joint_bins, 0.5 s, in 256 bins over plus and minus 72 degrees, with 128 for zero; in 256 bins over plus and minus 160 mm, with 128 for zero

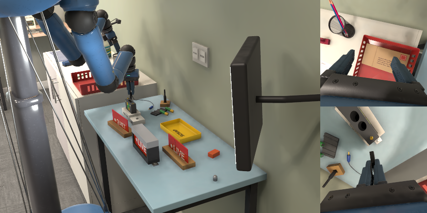R joints -42 25 81 1 -101 -7, 462 139 105, 5 8 -100, -77 64 1, 9. L joints 31 31 97 3 -103 142, 586 509 260, 39 17 -90, -9 -97 -22, 94. Torso joints 725. Base. Camera -508 -1575 824, 51 77 -38, 82 -57 -5

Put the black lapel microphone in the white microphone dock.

146 107 155 146 141 88 0 128 128 128 128 128 128 255 128 128 128 128
